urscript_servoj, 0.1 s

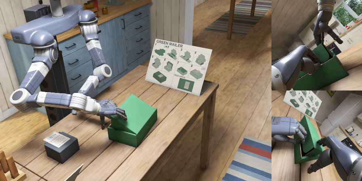R joints 75 66 -81 81 105 -64 -57, 512 -312 127, 13 17 -98, 59 78 21, 96, tips 15 -10 124, 21 104 125, 4 104 126, -13 105 122, -28 103 103. L joints -45 40 -52 53 -60 -81 98, 472 -239 95, 79 -5 -61, -61 4 -79, 0, tips 15 -40 124, 20 -55 126, 5 -55 126, -12 -56 122, -28 -58 109. Torso joints 536. Base. Camera 1124 -1273 959, -38 77 -50, 91 41 -6
servoj([1.3084, 1.1604, -1.4142, 1.4202, 1.8347, -1.1142, -1.0001]) # right
rq_move(0) # right
set_thumb([0.015, -0.010, 0.124]) # right
set_index([0.021, 0.104, 0.125]) # right
set_middle([0.004, 0.104, 0.126]) # right
set_ring([-0.013, 0.105, 0.122]) # right
set_little([-0.028, 0.103, 0.103]) # right
servoj([-0.7890, 0.6989, -0.9041, 0.9208, -1.0524, -1.4110, 1.7176]) # left
rq_move(255) # left
set_thumb([0.015, -0.040, 0.124]) # left
set_index([0.020, -0.055, 0.126]) # left
set_middle([0.005, -0.055, 0.126]) # left
set_ring([-0.012, -0.056, 0.122]) # left
set_little([-0.028, -0.058, 0.109]) # left
set_torso([0.536])
set_base([0.000, 0.000, 0.0000])

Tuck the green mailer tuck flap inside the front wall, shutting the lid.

servoj([1.3187, 1.1305, -1.4314, 1.4187, 1.8136, -1.1060, -1.0197]) # right
set_index([0.021, 0.103, 0.125]) # right
set_little([-0.028, 0.103, 0.104]) # right
servoj([-0.7897, 0.6995, -0.9030, 0.9135, -1.0486, -1.4069, 1.7211]) # left
rq_move(224) # left
set_thumb([0.015, -0.030, 0.127]) # left
set_index([0.020, -0.057, 0.126]) # left
set_middle([0.005, -0.057, 0.126]) # left
set_base([0.000, 0.000, 0.0002])
